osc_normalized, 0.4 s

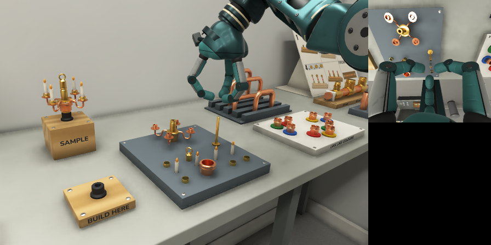R 482 -132 116, 0 0 -100, -71 -71 0, 22, tips 0 -19 136, 16 9 136, -16 9 136. Camera 164 362 286, 60 -72 -36, -76 -65 4

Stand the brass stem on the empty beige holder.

[0.004, -0.006, -0.252, 0.000, 0.000, 0.000, 0.71, 0.000, 0.000, 0.000, 0.000, 0.000, 0.000, 0.000, 0.000, 0.000]
